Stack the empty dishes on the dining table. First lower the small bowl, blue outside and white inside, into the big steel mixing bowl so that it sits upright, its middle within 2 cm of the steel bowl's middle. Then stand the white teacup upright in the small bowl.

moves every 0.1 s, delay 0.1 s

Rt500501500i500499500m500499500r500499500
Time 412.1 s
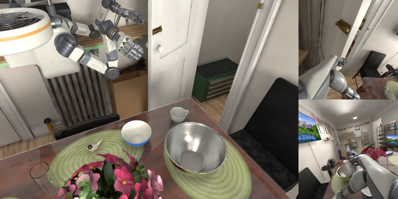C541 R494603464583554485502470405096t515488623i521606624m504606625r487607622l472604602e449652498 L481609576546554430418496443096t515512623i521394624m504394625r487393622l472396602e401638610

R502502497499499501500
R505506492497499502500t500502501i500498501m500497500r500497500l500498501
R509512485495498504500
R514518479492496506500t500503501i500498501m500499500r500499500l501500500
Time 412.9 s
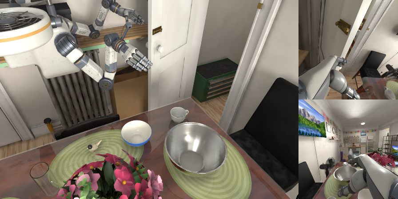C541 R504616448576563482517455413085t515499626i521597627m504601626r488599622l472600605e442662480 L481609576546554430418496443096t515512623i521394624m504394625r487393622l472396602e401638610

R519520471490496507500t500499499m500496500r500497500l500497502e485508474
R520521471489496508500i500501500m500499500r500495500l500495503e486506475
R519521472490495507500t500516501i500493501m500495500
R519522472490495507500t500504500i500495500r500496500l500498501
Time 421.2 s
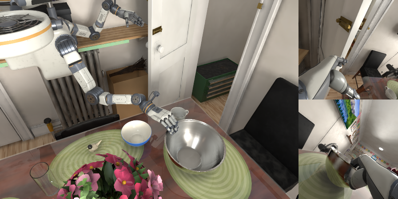C541 R532675404548577457557436449003t516542620i521560624m504561623r488561622l473578609e431666458 L481612576546554430418496443096t515512623i521394624m504394625r487393622l472396602e401641610

Rl500499500
Ri500495499m500498500
Rt502514494i500492498m500497499r500496499
Rt503519491i500490497m500496498l500499500
Rt503521489i500489496r500496498
Rt503522489i499489496m500496498l500499500
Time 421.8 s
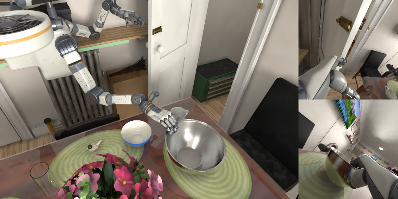C541 R532675404548577458558436449000t516543621i521558624m504558623r487559622l473577609e431666458 L481612576546554430418496443096t515512623i521394624m504394625r487393622l472396602e401641610

Rl500499500
R498498501t504525486i499488496m500494498l500498500
R497497502t504529483i500485495r501496499
R495497503t505532480i500483494m501492497l500498500
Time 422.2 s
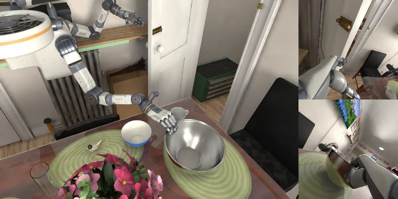C541 R531675404547577458558437449000t517544620i520558623m504557624r488559621l472575609e430667458 L481612576546554430418496443096t515512623i521394624m504394625r487393622l472396602e401641610

R493496504l500498500
R492497505r500495498
R492498505l500498500e491504500
R494499505e492503500
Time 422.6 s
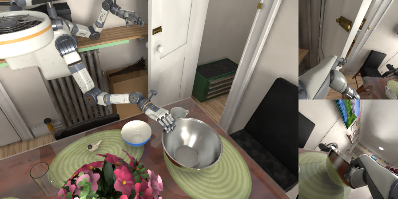C541 R528674406547577458558437449000t517544620i521558624m505557624r488558621l473574609e427668458 L481612576546554430418496443096t515512623i521394624m504394625r487393622l472396602e401641610

R496499503
R497500502
hold
R500498500498500498500
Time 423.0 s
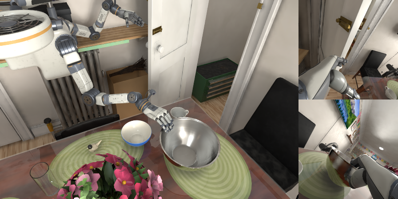C541 R527675407547577458558437448000t517544620i521558624m505557624r488558621l473574609e426669458 L481612576546554430418496443096t515512623i521394624m504394625r487393622l472396602e401641610

R500498500
R499499500499500499500
hold
R500498500
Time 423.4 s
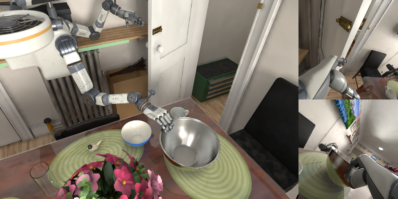C541 R527675407548577457557436449000t517544620i521558624m505557624r488558621l473574609e426669458 L481612576546554430418496443096t515512623i521394624m504394625r487393622l472396602e401641610

Rt504532479m500494497l500498500
R499501501
R498504502500500500500t503525485i499487495m500495497r500497499
R497505502t501509496i500496498m500498499r500499500l500499500
R498503502t500498500i500501500m500501500r500501500l500502500
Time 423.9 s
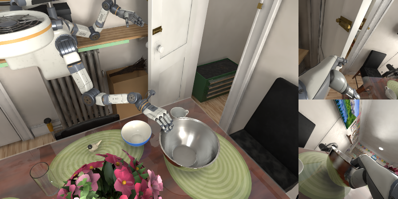C541 R526676408547578458558437448000t518544620i521558624m504557624r487558621l473573609e425669459 L481612576546554430418496443096t515512623i521394624m504394625r487393622l472396602e401641610

R498502501t500496500i500503500m500503500r500503500l500504500
Rt499496500i500504500m500504500r500504500l500505500
Rl500502500
Rt499494502i500504501m500505501r500507500
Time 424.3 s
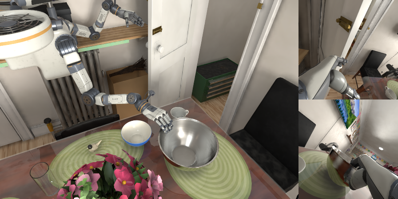C541 R526676408548577457557436449007t517539620i521562623m504561624r487562622l472577609e425670459 L481612576546554430418496443096t515512623i521394624m504394625r487393622l472396602e401641610

Rt499490503m500505501l500496500
Rt498487503i500503501m500505501l500493500
Rt498488503i500503501r500502500
Rt499493502i500503501m500503501r500502500l500498500
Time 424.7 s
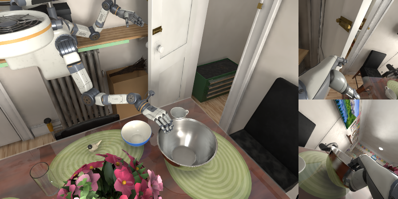C541 R526676408548577457557436449024t516527624i521566625m504566625r487568621l472572609e425670459 L481612576546554430418496443096t515512623i521394624m504394625r487393622l472396602e401641610

R500497501t500499500
R499493502t500500499i500504500m500503500r500503500l500502500
R497487503i500503500l500502500
R494483504t500497500i500504500m500504500r500504500l500504500
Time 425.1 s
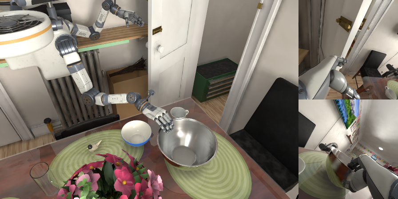C541 R525674409548577458557436449031t515523624i521570625m504569625r487570622l472572609e424670459 L481612576546554430418496443096t515512623i521394624m504394625r487393622l472396602e401641610

R489477507499500499500
R483474509499499499500t500497500i500503500m500503500r500503500l500503500
R471481510499499499500t500498500
R459490509498498498500t500498500i500502500m500502500l500502500
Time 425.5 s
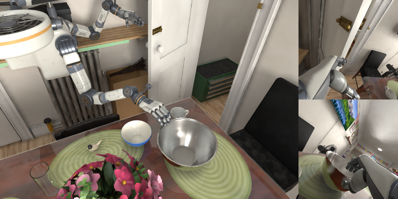C541 R519664412549576457557435450038t515520624i521573625m504573625r487574622l472576609e418671458 L481612576546554430418496443096t515512623i521394624m504394625r487393622l472396602e401641610

R452495509498498498500r500501500
R451498509498498498500t500499500i500501500m500502500r500501500e448505502
R452504510499498498500i500501500m500501500l500501500e441497497
R451510511499498498500t500499500i500501500m500501500r500501500e435489494
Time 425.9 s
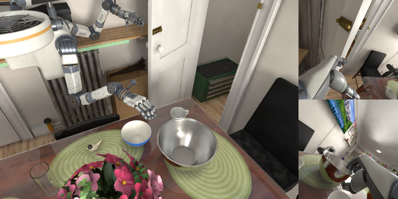C541 R499662416553573456556432454041t515519624i521575625m504575625r487575622l472577609e395673459 L481612576546554430418496443096t515512623i521394624m504394625r487393622l472396602e401641610

R451514512498498498500e433483497
R455515513498498498500e439480505
R463513511e453482513
R474510508500499499500e468486514
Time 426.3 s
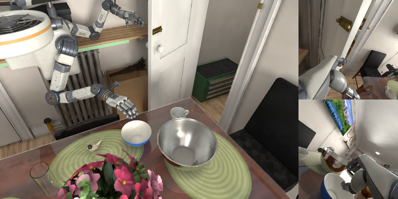C541 R479668421556570456555429457042t515518624i521576625m504576625r487576622l472578609e370666461 L481612576546554430418496443096t515512623i521394624m504394625r487393622l472396602e401641610

R486507504e483492507
Re495498501
hold
hold
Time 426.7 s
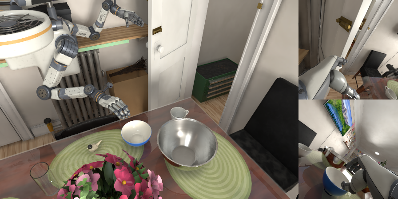C541 R473670423557570456555428457043t515518624i521576625m504576625r487576622l472578609e365664463 L481612576546554430418496443096t515512623i521394624m504394625r487393622l472396602e401641610

hold
R501506499i500499500m500499500r500499500l500499500e500499499
R502514499r500497500l500497500e500498497
R502521498t501511498i500494499m500497499e500499497
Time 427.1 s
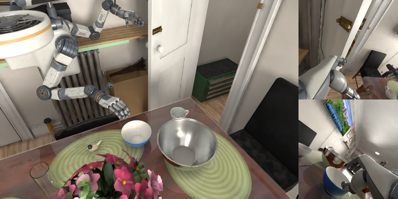C541 R474672423557570456555428457042t515518624i521575625m504575625r487576622l472578609e365663462 L481612576546554430418496443096t515512623i521394624m504394625r487393622l472396602e400641610

R503526497t500505500i500495500m500495500r500496500l500496500e502501498
R504526496r500497500e504502498
R504522497t501508499i500495500m500497500r500496500l500496500e505502498
R504519497t500502500i500498500m500497500r500497500e505502496
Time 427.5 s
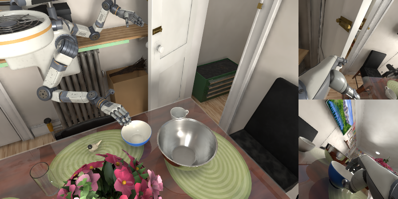C541 R475682421557569456555428457032t515524624i521570625m504571625r487571622l472573609e367664462 L481612576546554430418496443096t515512623i521394624m504394625r487393622l472396602e401641610

R504517497t501510498i500494499m500496499r500494500l500494500e505501494
R504514497r500495500l500495500e505501494
R503510498t500506499i500496499r500495500l500495500e504501496
R501506499t500501500m500498500r500496500l501499500e502500498
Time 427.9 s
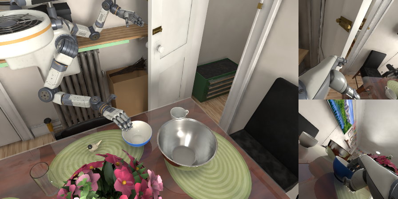C541 R477689420557569456555428457017t516533622i521564624m504567624r487565622l472568609e369665459 L481612576546554430418496443096t515512623i521394624m504394625r487393622l472396602e401641610

Rt500501500i500498500m500498500l500498500e500500499
Rt500503500i500497500m500498500r500498500
Rt500504499i500497500m500498500r500498500l500499500
Rt500506499i500496500m500497500r500498500l500498500
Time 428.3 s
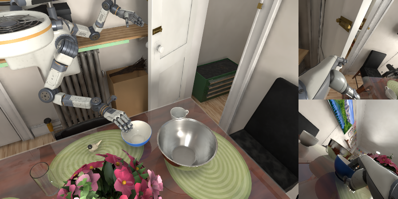C541 R477690420557569456555428457013t516535622i521561624m504565624r487561622l473568610e369665459 L481612576546554430418496443096t515512623i521394624m504394625r487393622l472396602e401641610

Rt500507498i500496499m500496500r500498500
Rt500508498i500496499r500498500l500498499
R500500500500500500500t500508498i500496499m500496500r500497500
Rt500508497i500495499m500497499
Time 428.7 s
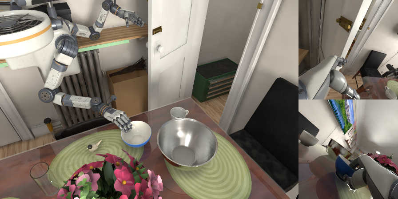C541 R477690420557569456555428457005t516539622i521557624m504561624r487559622l473567609e369664459 L481612576546554430418496443096t515512623i521394624m504394625r487393622l472396602e401641610

Rt500509497i499494498m500497499r500498500
Rt501511496i499493498m500497499r500498500
Rt501512496i499492498
Rt501513495i500491497m500498499r500498500
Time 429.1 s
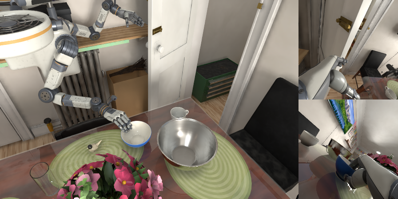C541 R477690420557570456555428457001t516540622i520557624m504556623r487557622l473567609e369664459 L481612576546554430418496443096t515512623i521394624m504394625r487393622l472396602e401641610

Rt501515494i500490496m500498499r501496498
R500496499t501516494i500489496m500497500
R500491499t501517493
R501481499t502519492i499488496m500498500r500498499e498489481
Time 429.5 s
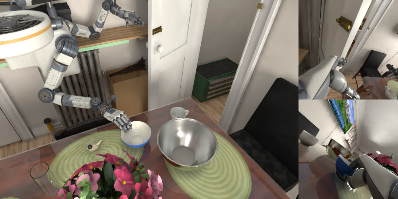C541 R477689420556570456555429457000t516540622i521556624m504554623r488555621l473567609e369664458 L481612576546554430418496443096t515512623i521394624m504394625r487393622l472396602e401641610

R503468500t502521491i499486495m500497499l499499500e499484471
R505459499t502522490e503484470
R508453497t502523489i499485493m500497498e507487473
R512453496t502524488i499484493m500497498r500498499l500499500e514488473
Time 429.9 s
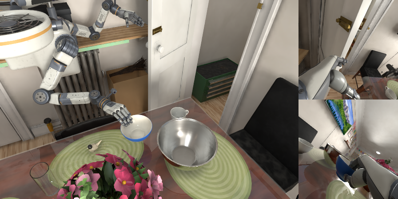C541 R479673419556570456555429457000t516541622i521556625m504553623r488555621l472566609e370657445 L481612576546554430418496443096t515512623i521394624m504394625r487393622l472396602e400641610

R516454494t502525488
R520458492500499500500t502526487i500483493m501496498
R524463491
R529473489500499500500t502528485i498482492l500499500
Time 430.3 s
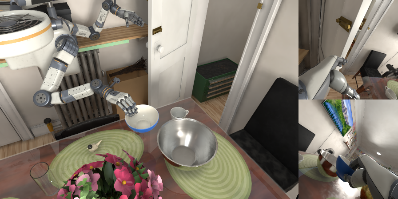C541 R488655416556571458557430457000t517541622i523555625m505553623r487556621l473566609e381651432 L481612576546554430418496443096t515512623i521394624m504394625r487393622l472396602e400641610

R536484485e538489480
R541493482500499500500t502530484i499481491m500495498r501497499
R543498482500499501500
R545499482500499500500t504531483i503480490m500494497l500499500
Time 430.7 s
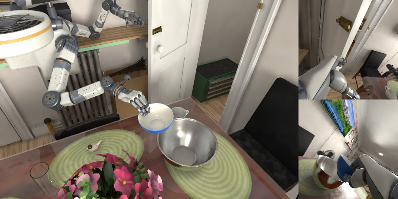C541 R505651408555573459559431457000t516541622i516555624m505553623r488554621l473565609e398646424 L481612576546554430418496443096t515512623i521394624m504394625r487393622l472396602e400641610

R546500482500499500500
R544501482500499500500t503532481i502478489l500499500e539483494
R543501483501499500500t502533480i498479490r500497499l500498500
R535501486500499500500t501534479m500494496l499498500
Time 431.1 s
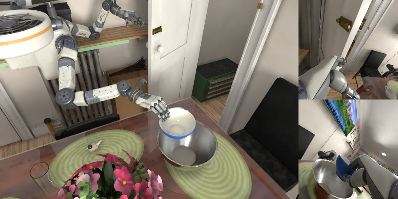C541 R525651400554574461560433457000t518542622i521556624m504553623r488555621l473565609e416639421 L481612576546554430418496443096t515512623i521394624m504394625r487393622l472396602e400641610

R525500490500499500500t502534479i498477489m500493496
R514500494t502535478i499476488r500497499l500498500
R505500498
hold
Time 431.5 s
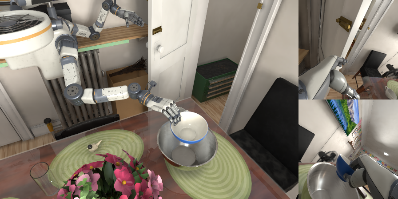C541 R532651397554575462561434457000t518542622i521556625m504552623r488555621l473564609e423635421 L481612576546554430418496443096t515512623i521394624m504394625r487393622l472396602e400641610

hold
hold
hold
R501506499500499502500
R503515498501499505500
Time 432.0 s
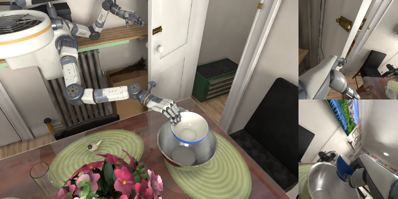C541 R532653397554576462562434457000t518542622i521556625m504552623r488555621l473564609e423635421 L481612576546554430418496443096t515512623i521394624m504394625r487393622l472396602e400641610

R506525498502498508500
R508532497502498511500
R508536496503498513500t501536477i498476487l500498500e519483502
R507535495503498512500e520488505
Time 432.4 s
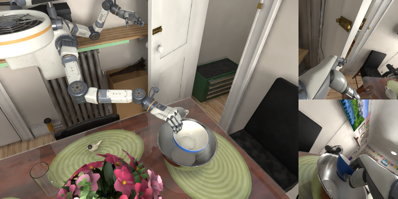C541 R535667395541585467573448456000t518542622i521556625m504552623r488555621l473564609e429630422 L481612576546554430418496443096t515512623i521394624m504394625r487393622l472396602e400641610

R506530494503498510500e518499509
R505526496502499508500e516509512
R503521499502500506500
R502517500503500505500
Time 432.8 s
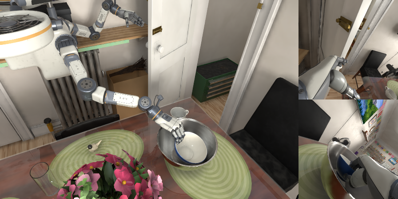C541 R536680394530591472580460455000t518542622i521556624m504552623r488555621l473563609e436632426 L481612576546554430418496443096t515512623i521394624m504394625r487393622l472396602e401641610

R499513501505501508500
R496513502506501512500t500535478i498475487m501492496l499498499
R495513501507501513500
R495514502508502513500
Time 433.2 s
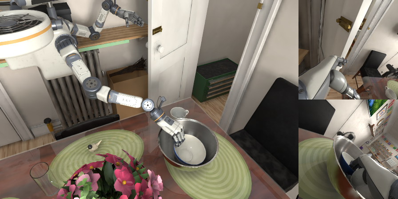C541 R535684394516597480584476452000t517542622i521556625m504552623r488554621l473561609e442632431 L481612577546554430418496443096t515512623i521394624m504394625r487393622l472396602e401641610

R496514502507502512500
R497512503505501510500i498476487m501493496r500499500l500499500
R497510503504500506500t500540476i498477488
hold
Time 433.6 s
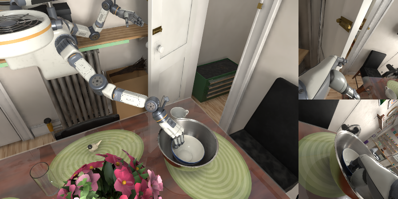C541 R534687395506599486585488449002t517538623i521556624m504554623r488554621l472560608e447632435 L481612577546554430418496443096t515512623i521394624m504394625r487393622l472396602e400641610

hold
R498506502501500503500
hold
hold
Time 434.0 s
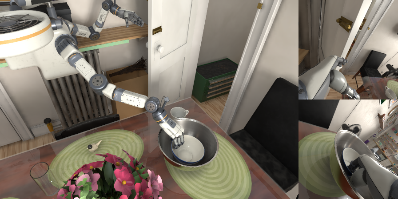C541 R534687395506599486585488449002t517537624i520555624m504554623r487555622l473560608e447632435 L481612577546554430418496443096t515512623i521394624m504394625r487393622l472396602e401641610

hold
hold
hold
hold
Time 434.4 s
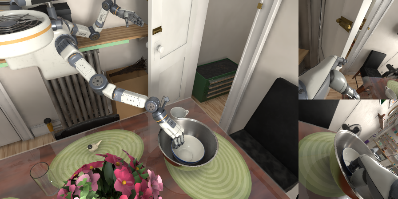C541 R534687395506599486585488449002t517537624i520555624m504554623r487555622l473560608e447632435 L481612577546554430418496443096t515512623i521394624m504394625r487393622l472396602e401641610

hold
Rt501542474
hold
hold
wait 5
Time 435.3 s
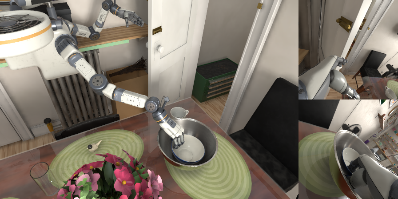C541 R534687396506599486585488449002t517537624i521555624m504554623r487555622l473560608e447632435 L481612577546554430418496443096t515512623i521394624m504394625r487393622l472396602e401641610

hold
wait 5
Rt500542473r500499500
hold
hold
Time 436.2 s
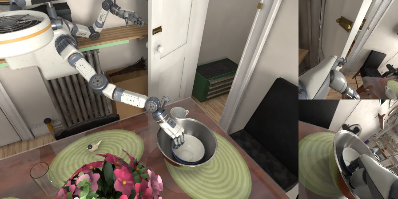C541 R534687396506599486585488449003t516537623i521555624m504554623r487556622l473560608e447632435 L481612577546554430418496443096t515512623i521394624m504394625r487393622l472396602e401641610

hold
hold
hold
hold
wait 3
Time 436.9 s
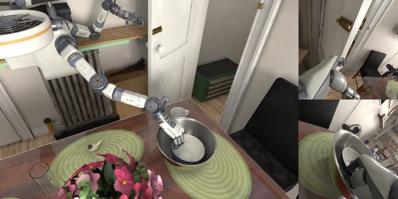C541 R534687396506599486585488449003t516537623i521555624m504554623r487556622l472560608e447632435 L481612577546554430418496443096t515512623i521394624m504394625r487393622l472396602e401641610

hold
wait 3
R497506501502500504500t502537479i499481491m500493497
Rt499517493i500492497m500497499r500499500
Rt500499500i500501500m500501500r500501500l500501500
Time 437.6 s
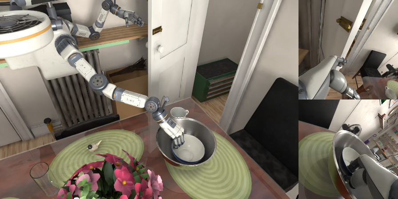C541 R534687395505599487585489449003t516537624i521555624m504554623r487556622l473560608e448632436 L481612577546554430418496443096t515512623i521394624m504394625r487393622l472396602e401641610

Rt499498500i499503500m500503500r500503500l500503500
Rt499497499i500505500m500505500r500505500l500504500
Rm500503500l500502500
Ri500502500
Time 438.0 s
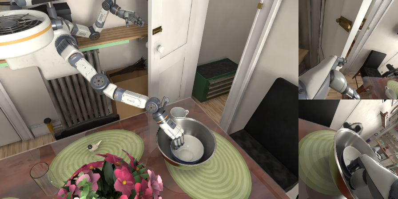C541 R533688396503599488586491449011t516533624i521559624m504558623r487560622l473563608e448632436 L481612576546554430418496443096t515512623i521394624m504394625r487393622l472396602e401641610

R500500500
R500499500t500499500m500501500r500503500
Rt500499501i500501501m500502501r500503499l500501500
R499499500m500503502l500501501
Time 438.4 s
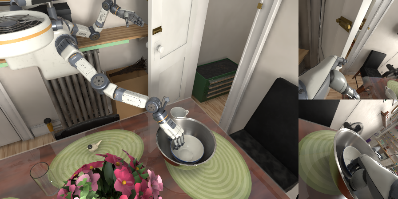C541 R533688396502599488586492449014t515531623i520561624m504559623r487563622l473564608e448632436 L481612576546554430418496443096t515512623i521394624m504394625r487393622l472396602e401641610

R499496500i500501501m500503502l500501501
R498492501
R498486501501500501500r500499500
R497479502502500501500i500501500m500501500l500501500
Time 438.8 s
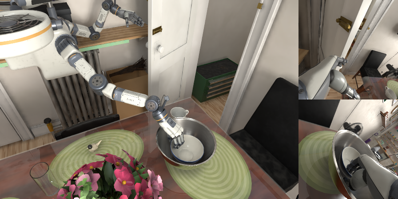C541 R533685396502599488586493449016t515531624i521562625m504562625r487564622l473565609e447631434 L481612576546554430418496443096t515512623i521394624m504394625r487393622l472396602e401641610

R497473501502500498500
R497469500500500495500t500499500m500501500r500501500
R497471500498500492500
R497477501497500490500e479467477
